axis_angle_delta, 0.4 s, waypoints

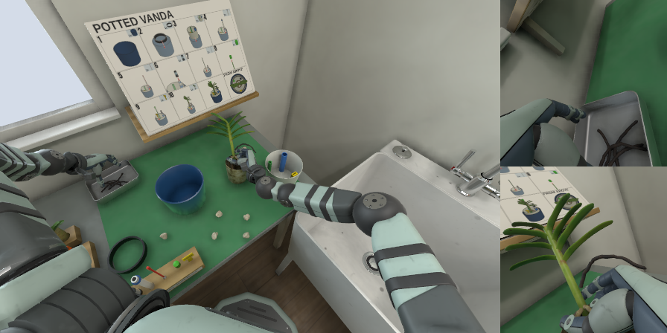R 581 208 899, 17 94 -29, 99 -16 4, 13, tips 15 21 105, 13 57 105, 5 37 62, -8 34 56. L 416 620 863, 0 -1 -100, -99 -13 0, 81, tips 13 11 103, 20 -85 105, 5 -90 105, -8 -34 55. Base. Head 15 51. Camera 127 22 1445, 60 16 -78, 25 -97 0

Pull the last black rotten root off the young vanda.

right position: 0.0 0.0 -0.2; rotation: 0.13 -0.41 0.90 8.3; gripper: 1.3; thumb: -0.5 0.2 -0.1; index: 0.0 0.0 0.0; middle: 0.0 0.0 0.1; ring: -0.1 0.0 0.0
left position: 0.0 0.0 0.0; thumb: 0.0 -0.1 0.1; index: 0.0 -0.3 -0.1; middle: 0.0 0.0 -0.1; ring: 0.0 0.0 -0.1
base: 0.0 0.0 0.0
